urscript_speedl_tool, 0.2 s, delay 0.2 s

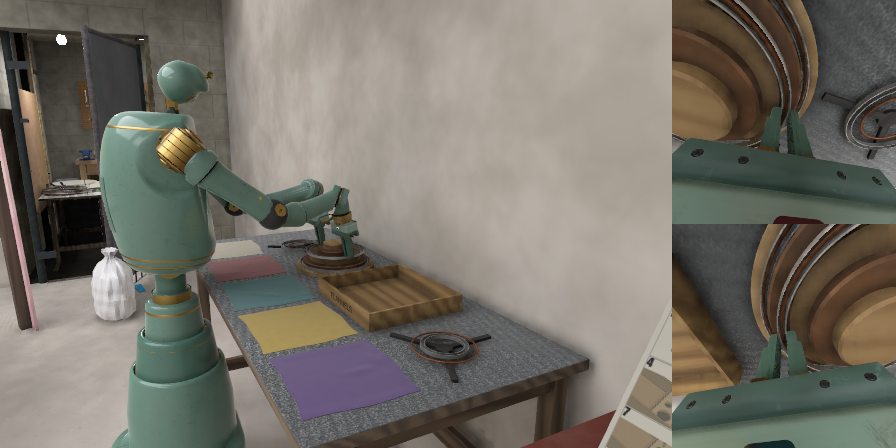R 41 465 1598, 17 98 9, -50 1 86, 10. L -62 463 1773, 16 98 10, -51 0 86, 10. Base. Camera 540, 0 22 98, 100 1 0

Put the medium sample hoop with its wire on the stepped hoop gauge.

speedl(in_tool([0.003, 0.000, 0.015, 0.00, 0.00, 0.00]), a=5) # right
rq_move(255) # right
speedl(in_tool([0.004, 0.000, 0.016, 0.00, 0.00, 0.00]), a=5) # left
rq_move(255) # left
set_base([0.000, 0.000, 0.00])
